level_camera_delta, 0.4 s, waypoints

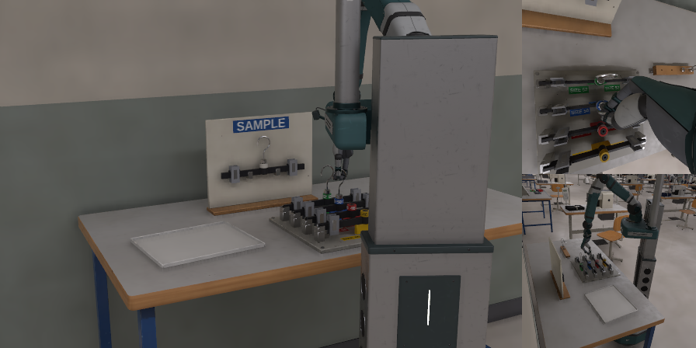R 221 443 1840, -21 80 -56, 27 60 76, 0, tips 12 42 123, 20 48 124, 5 50 123. Base. Camera 593, 0 23 97, 100 1 0

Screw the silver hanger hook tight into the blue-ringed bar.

R504501501499468500501t504500499i501505499m500506500 B500500500
